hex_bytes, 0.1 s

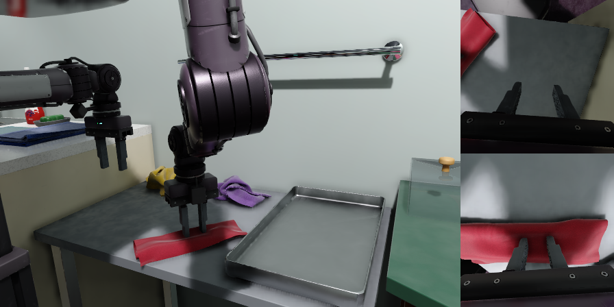R -97 356 716, 0 100 1, 89 0 45, 30. L -300 223 818, 0 100 0, -89 0 45, 50. Base. Camera 1104, -1 25 97, 100 4 0

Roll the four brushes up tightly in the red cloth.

7F98418018067FB786BAB8008008008008008008B3800800800
